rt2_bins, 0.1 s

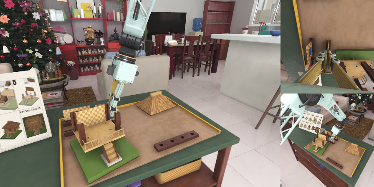R 443 -805 75, 31 15 -94, -43 90 0, 3. Base. Camera 302 -157 435, 0 -92 -39, -100 0 -1

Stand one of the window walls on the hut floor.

0 128 128 131 128 128 128 255 128 128 128
